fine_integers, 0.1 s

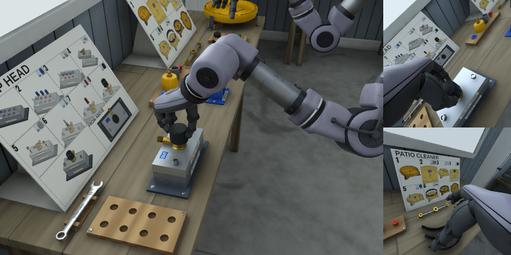R 554 -176 1076, 28 18 -94, 62 -78 3, 96, tips 15 -12 123, 26 105 124, 5 106 125, -16 106 122, -40 102 103. L 548 402 975, 0 1 -100, -93 38 0, 37, tips 18 -19 124, 23 -72 126, 5 -71 125, -12 -43 56, -28 -40 51. Base. Camera 339 1052 1474, 21 -78 -59, -97 -26 0
55359,-17644,107626,-28483,-10081,-4997,9600,1504,-1205,12306,2592,10543,12444,500,10633,12532,-1610,10619,12174,-3972,10202,10318,54755,40166,97453,-17538,26024,60,3709,1814,-1945,12436,2273,-7215,12566,500,-7092,12517,-1175,-4265,5579,-2771,-3998,5093,0,0,0

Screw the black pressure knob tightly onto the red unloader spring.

55360,-17663,107632,-28484,-10082,-4996,9600,1499,-1201,12307,2592,10539,12445,500,10631,12533,-1610,10615,12175,-3972,10200,10320,54742,40166,97548,-17373,26146,54,3813,1814,-1845,12436,2271,-7291,12568,500,-7169,12512,-1172,-4140,5625,-2765,-3875,5140,-2,10,2
